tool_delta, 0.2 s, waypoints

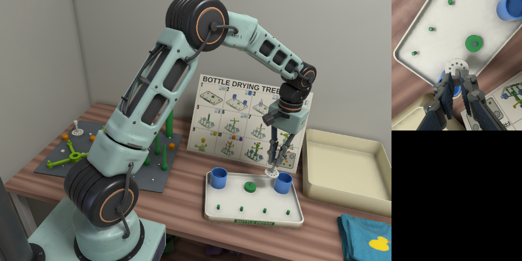R 280 590 721, -1 100 -2, -77 1 64, 12. Base. Camera 747, 3 57 82, 100 -5 0

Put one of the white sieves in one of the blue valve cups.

R470479501501499506488 B500500500
